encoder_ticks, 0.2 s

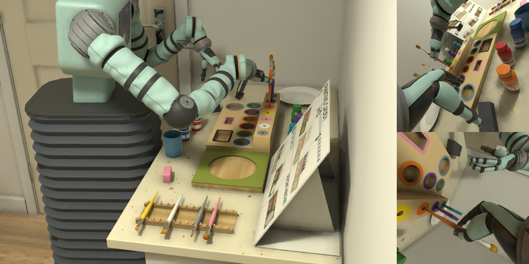R joints 51 27 -51 96 56 -37 -57, 540 69 166, 84 30 -46, -35 94 -1, 0, tips 13 30 104, 13 49 106, 6 37 56. L joints 6 29 -7 138 76 -111 33, 351 187 120, 0 0 -100, -77 63 0, 80, tips 12 7 104, 18 -85 105, 3 -85 105. Torso joints 268. Base. Camera 425 -1572 780, -7 90 -44, 100 6 -3
2626,2356,1469,3142,2686,1624,1394,0,13,30,104,13,49,106,6,37,56,2120,2379,1966,3621,2915,785,2423,80,12,7,104,18,-85,105,3,-85,105,268,0,0,2048

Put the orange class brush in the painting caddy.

2621,2354,1464,3134,2684,1637,1383,0,13,36,103,14,42,104,6,37,56,2120,2379,1966,3621,2915,785,2423,79,12,7,104,17,-85,106,3,-85,105,268,0,0,2048
